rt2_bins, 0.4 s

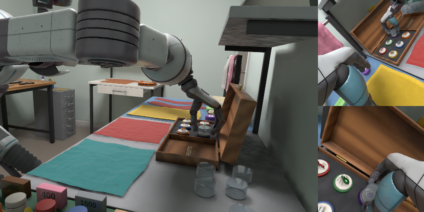R 804 -4 834, 0 0 -100, 99 -17 0, 47, tips 22 24 154, 30 91 155, 6 91 155. L 678 376 967, 0 0 -100, -77 64 0, 119, tips 22 14 152, 30 -130 154, 6 -130 154. Camera 648 -844 1096, -3 98 -22, 100 5 6

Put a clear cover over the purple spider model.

0 128 128 128 128 128 128 193 128 130 127 128 125 128 128 127 127 128 128 128 128 128 128 0 128 128 128 128 128 128 128 128 128
